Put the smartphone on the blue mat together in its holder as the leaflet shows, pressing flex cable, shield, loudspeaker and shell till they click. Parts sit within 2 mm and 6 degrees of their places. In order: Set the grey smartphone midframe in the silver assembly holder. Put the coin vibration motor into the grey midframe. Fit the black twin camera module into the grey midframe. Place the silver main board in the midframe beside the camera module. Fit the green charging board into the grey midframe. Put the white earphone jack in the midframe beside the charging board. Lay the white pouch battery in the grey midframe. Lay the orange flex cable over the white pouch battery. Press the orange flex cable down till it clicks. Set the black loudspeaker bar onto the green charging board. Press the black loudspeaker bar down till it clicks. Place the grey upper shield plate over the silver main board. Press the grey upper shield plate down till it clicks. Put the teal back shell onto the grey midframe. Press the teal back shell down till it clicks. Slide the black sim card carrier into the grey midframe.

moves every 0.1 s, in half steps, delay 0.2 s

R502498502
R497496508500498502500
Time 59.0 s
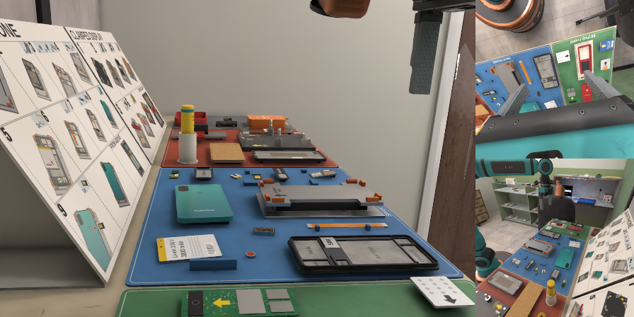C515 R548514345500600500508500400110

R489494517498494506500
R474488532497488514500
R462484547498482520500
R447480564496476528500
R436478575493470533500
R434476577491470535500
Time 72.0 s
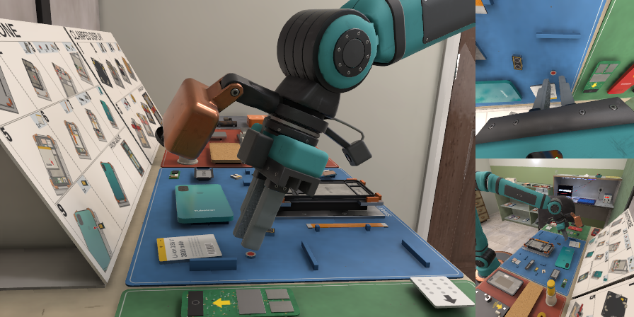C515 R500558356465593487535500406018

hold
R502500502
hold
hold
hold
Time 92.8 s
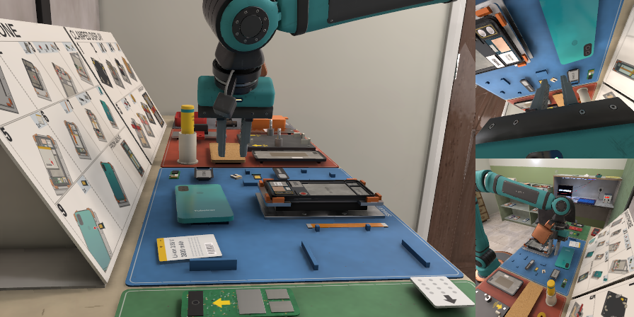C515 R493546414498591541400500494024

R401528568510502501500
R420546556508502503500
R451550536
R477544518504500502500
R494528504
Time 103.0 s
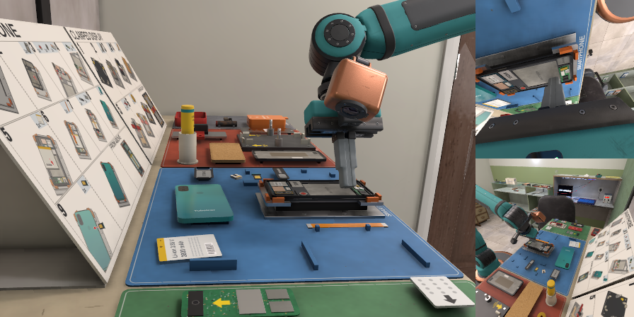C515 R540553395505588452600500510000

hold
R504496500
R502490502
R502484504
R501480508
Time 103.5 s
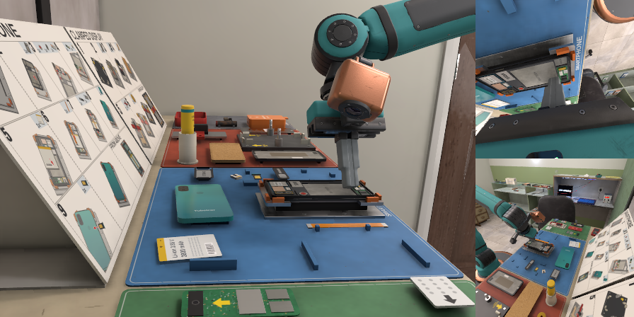C515 R541553395505588452600500510000

R501480510
R501484508
R502488504
hold
hold
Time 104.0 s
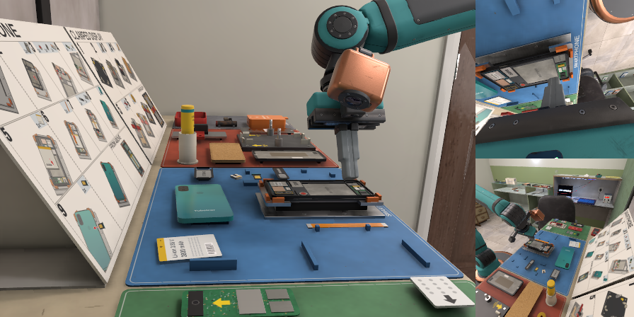C515 R541550396505588452600500510000

hold
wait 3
R502478500
R496460504500504500500
R472452522502518502500
R441460545506536502524
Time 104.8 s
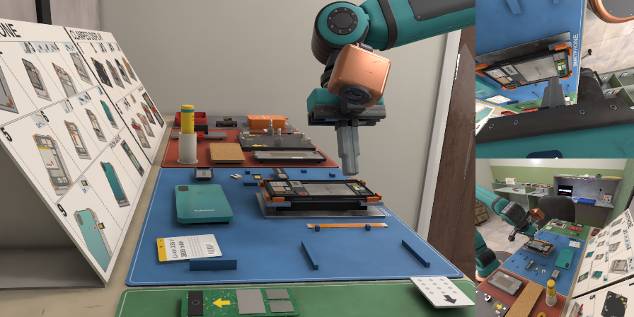C515 R541546396505588452600500509000

R411476567508554499500
R390488581510568499500
R379496590512574497500
R375498592512576497500
R377506592512576497500
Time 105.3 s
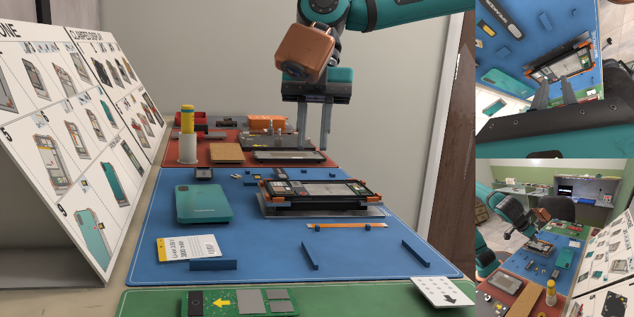C515 R525541409490590457597499475024

R385516587510574497500
R405544572508560497500
R432568552506544498500
R462576529504524500500
R485562513
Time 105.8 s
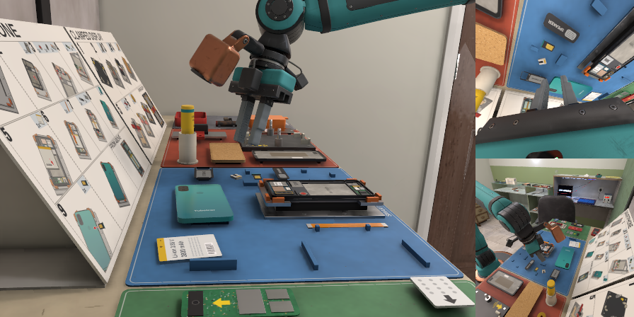C515 R498548428475593474569499428024

R498536504502504502500
R502518500
hold
hold
hold
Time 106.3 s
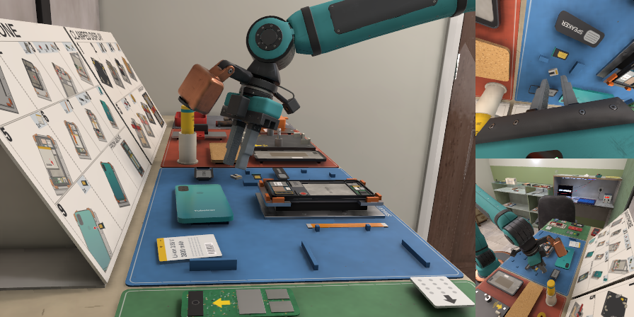C515 R496557430473593477565500424024

hold
hold
hold
R500498498
hold
hold
R502498500
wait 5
R502510500
R502522500
R502524500
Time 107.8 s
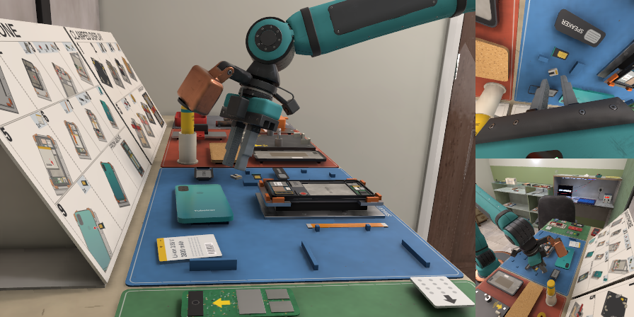C515 R496557430473593477565500424024

R504514500
R504504500
hold
hold
R500498500500500500491
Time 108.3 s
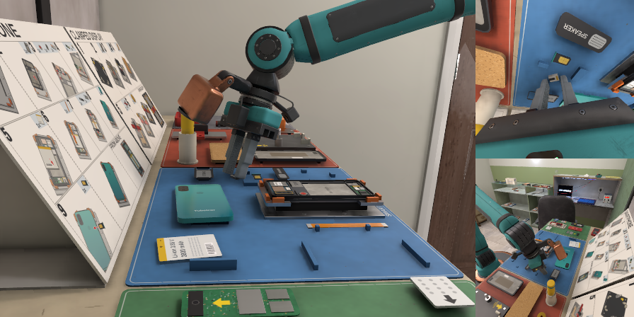C515 R496561430473593477565500424024

hold
hold
hold
hold
hold
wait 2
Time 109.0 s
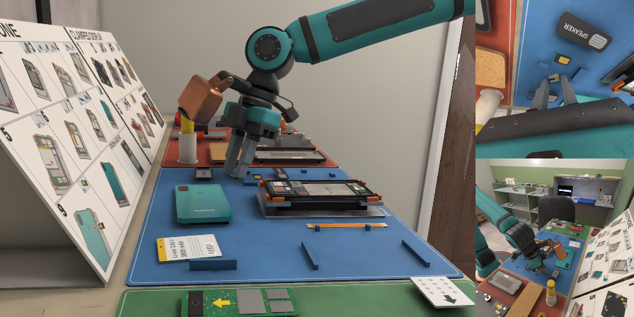C515 R496561430473594477565500424017

R502498500500500500497
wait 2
R502480500
R504460498
R508432497500506500500
R515418493500516500500
R533426485500542500500
R552448476500566500500
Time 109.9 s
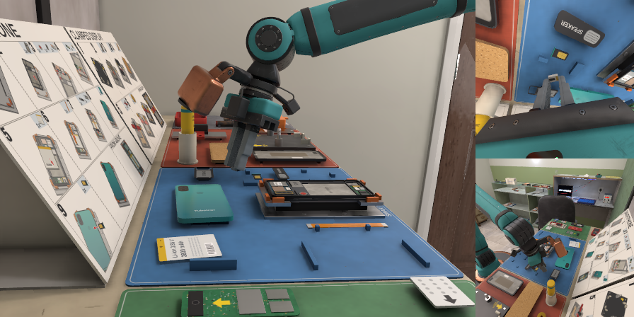C515 R496555429473594477565500424017

R566472469500582502500
R572488466502588502500
R570496466502590502500
R570498466500590500500
R570498468500590500500
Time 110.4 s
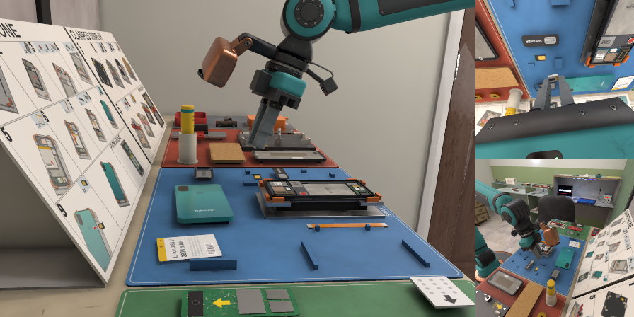C515 R507545424466594492522500403017

R572498468500592500500
R574498468500594500500
R576498466500596500500
R576498466500598500500
R577498464500600500500
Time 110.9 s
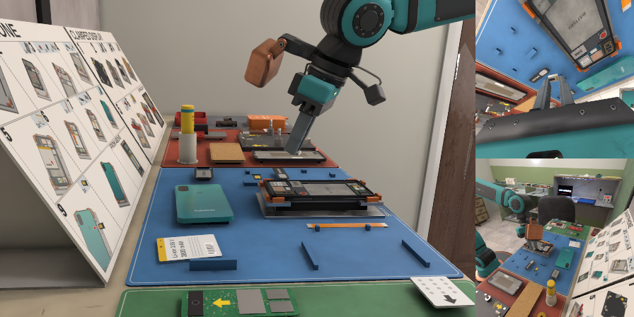C515 R522545417468593516454500411017

R576500466500598498500
R572502468500592498500
R560512473500576498500
R545526480500554498500
R527536488500532498500
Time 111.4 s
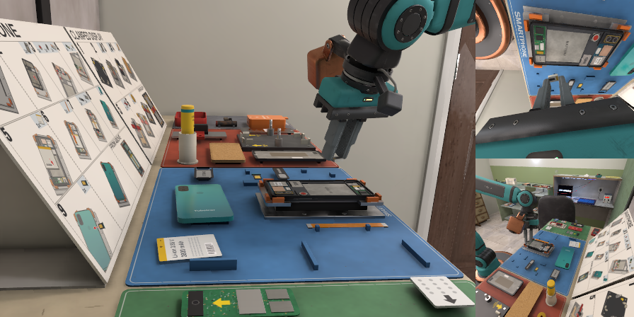C515 R539545409487593533406499465017

R514536495
R504526500
R502516500
hold
R502502500
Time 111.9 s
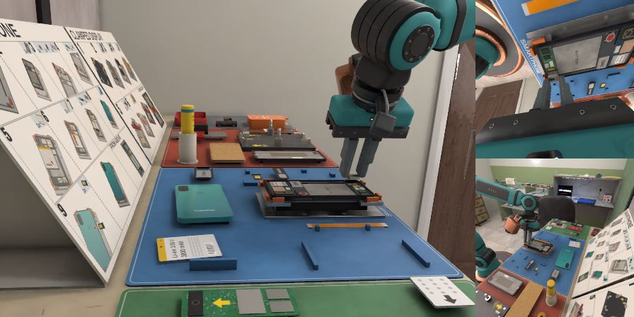C515 R544552407496593536400500490017

hold
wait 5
R502498502500502500500
hold
hold
hold
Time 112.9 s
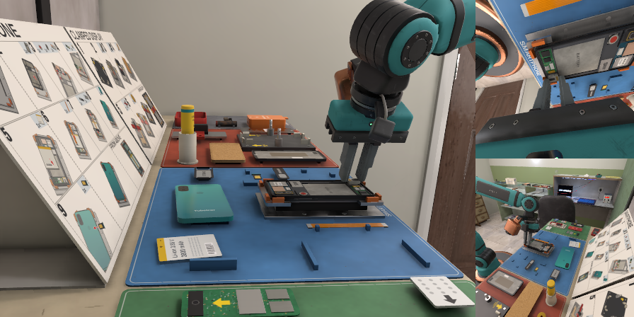C515 R544553407497593536400500491017

hold
R502496502
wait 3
R502498500500500500506
hold
hold
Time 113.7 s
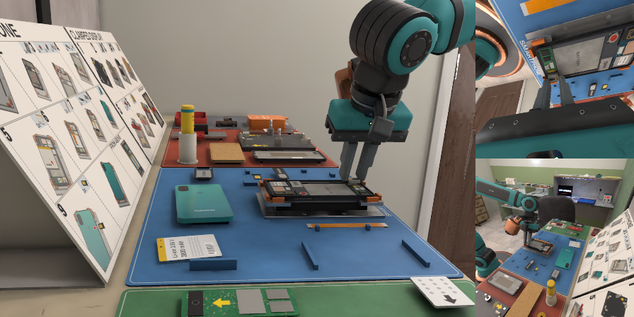C515 R544553407497593536400500491017

hold
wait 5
R502494502
R500490502
R498490504
R496494506
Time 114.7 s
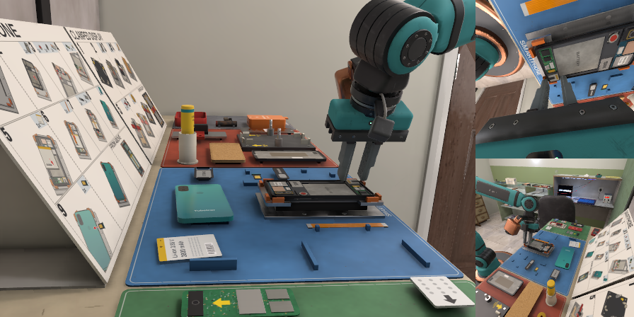C515 R545553407497593536400500491023

hold
hold
hold
R500498500500500500477
hold
hold
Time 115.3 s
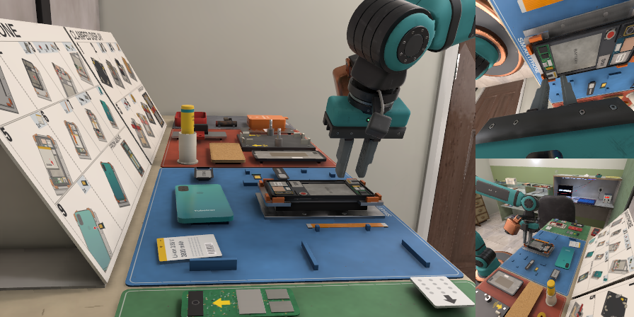C515 R544552408497593536400500491023

R502498502
hold
R502500502
R502502500
R502504500
R502504500
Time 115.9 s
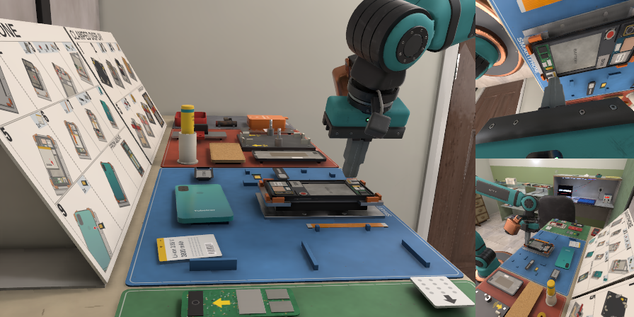C515 R544552408497593536400500491000

R502504502
R502504502
hold
R502500500500502500500
R502498498500504500500
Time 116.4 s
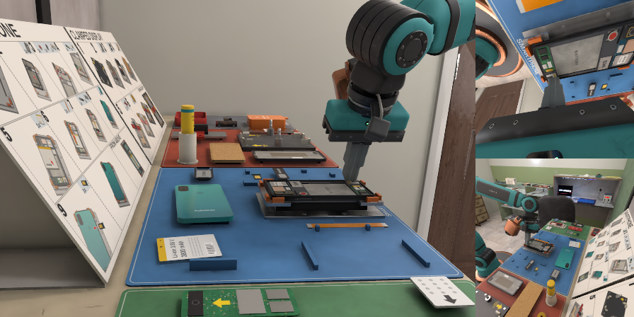C515 R544553408497593536400500491000

R502498498500506500500
R502500498500508500500
hold
R502498500500504500500
R502494500
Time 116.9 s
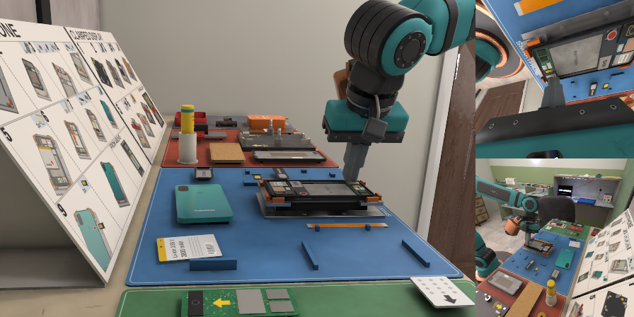C515 R544553407499593536400500495000

R502486500
R502480500
R502478500
R502480500
R502486502
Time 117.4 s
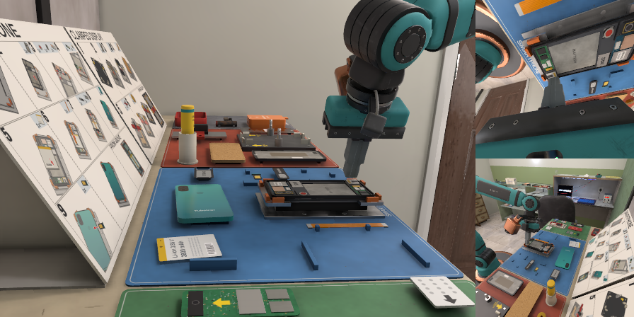C515 R544551407499593536400500496000

R502490502
hold
hold
hold
hold
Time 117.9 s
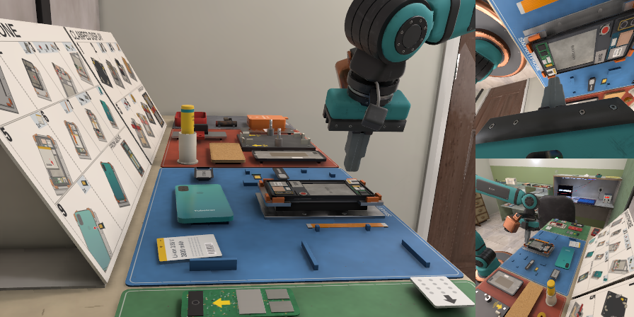C515 R544549407499593536400500496000

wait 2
R502494500
R502490500
R504490502
R506492504
hold
R504500502
R502508500
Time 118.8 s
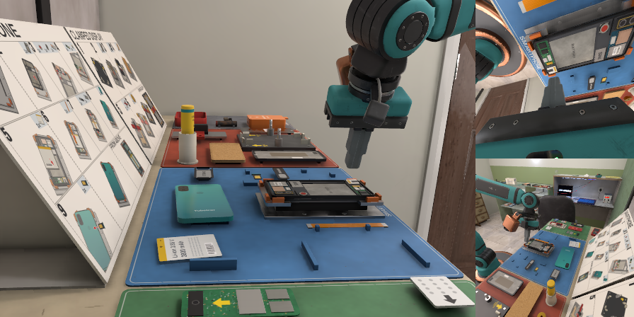C515 R544548408499593536400500496000

R502516500
R502520500
R502520500
R502514500
R502510502
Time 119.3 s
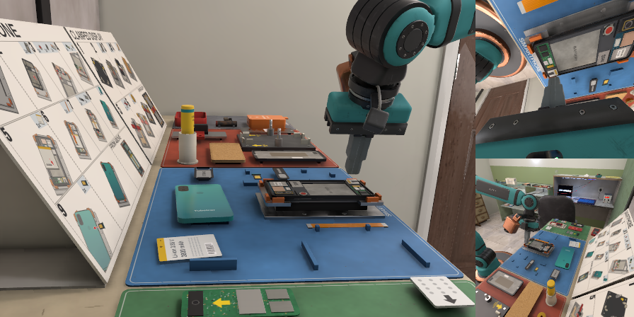C515 R544551408499593536400500496000

R502506502
R502504502
hold
hold
R502498500500502500500
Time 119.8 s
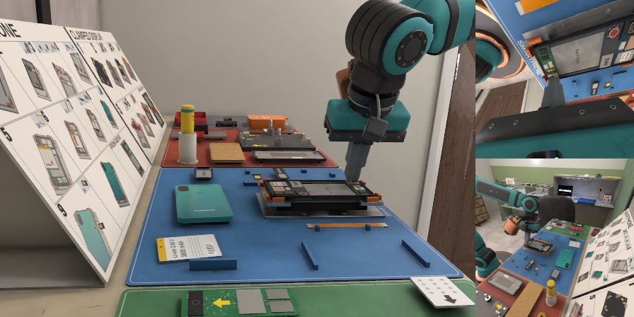C515 R545553408499593536400500496000

R502498498500506500500
R502498498500508500500
R502498500500508502500
hold
R502496500
R502490500
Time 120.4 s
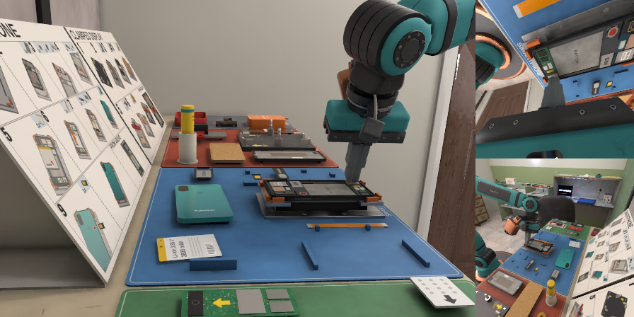C515 R545553407500593536400500500000

R502482500
R502478502
R502478502
R502484500
R502488500
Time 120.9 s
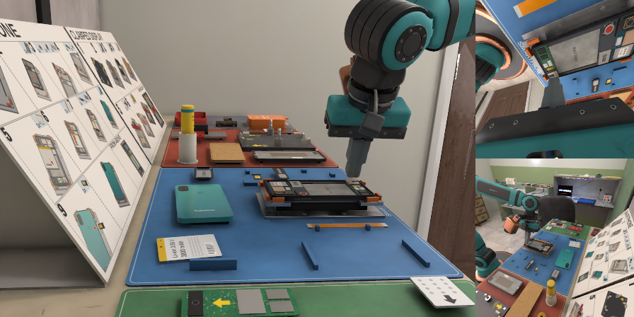C515 R545551407500593536400500501000

hold
hold
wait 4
R502492500
R502488500
R502490502
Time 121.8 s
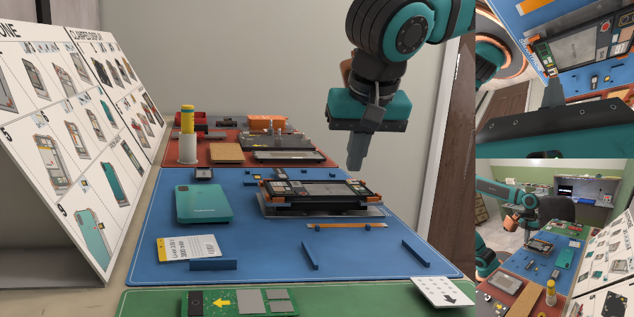C515 R545549407500593536400500501000

R500494504
hold
hold
R502504500
R502510500
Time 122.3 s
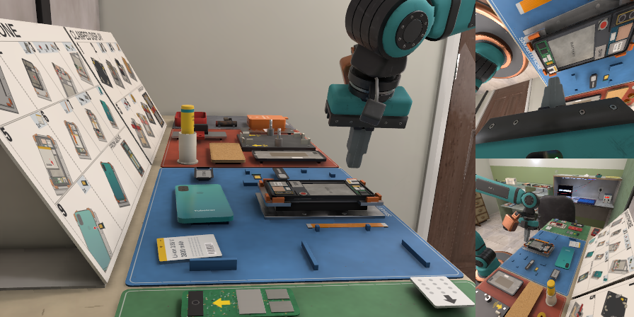C515 R544548408500593536400500501000

R502514500
R502516502
R502514502
R502514502
R502510500
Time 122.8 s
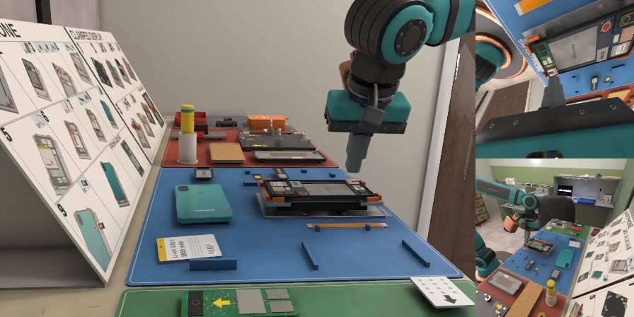C515 R545550408500593536400500501000

R502508500
R502504500
R502504500
hold
hold
